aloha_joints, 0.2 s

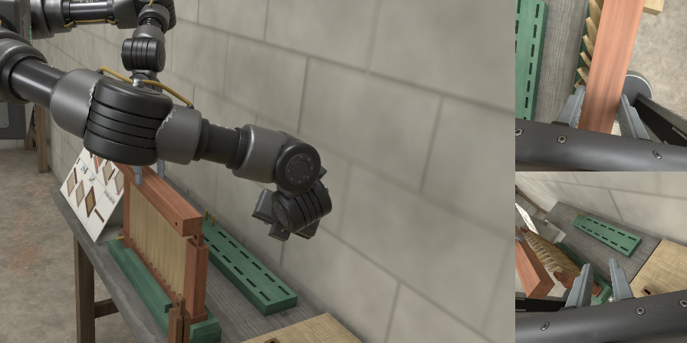R joints 84 59 -99 63 -51 54 -129, 585 -423 351, 18 80 -58, 87 -41 -28, 24. L joints 101 -9 -109 107 -55 -4 -52, 389 -105 321, 6 -25 -97, -97 -23 0, 44. Torso joints 919. Base. Camera 214 -1238 790, 34 87 -35, 94 -33 10
[1.768, -0.155, -1.907, 1.872, -0.961, -0.078, -0.902, 0.40, 1.460, 1.038, -1.721, 1.107, -0.890, 0.946, -2.244, 0.22, 0.919, 0.000, 0.000, 0.000]

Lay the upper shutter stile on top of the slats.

[1.764, -0.128, -1.918, 1.828, -0.948, -0.054, -0.964, 0.28, 1.460, 1.041, -1.719, 1.112, -0.890, 0.944, -2.243, 0.22, 0.919, 0.000, 0.000, 0.000]
